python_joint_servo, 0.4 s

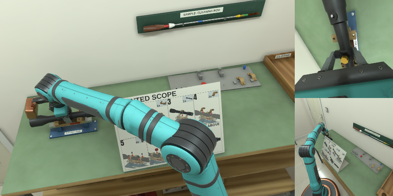R joints -49 16 82 -11 72 -39, 611 576 948, 25 1 -97, -97 0 -25, 54. Base. Camera -147 281 1757, 70 -6 -72, -15 -99 -7
arm.servo_j([-0.859, 0.272, 1.437, -0.190, 1.258, -0.674])
arm.gripper.move(0.054)
base.move(0.000, 0.000, 0.000)

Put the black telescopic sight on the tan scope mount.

arm.servo_j([-0.859, 0.273, 1.439, -0.191, 1.258, -0.673])
arm.gripper.move(0.072)
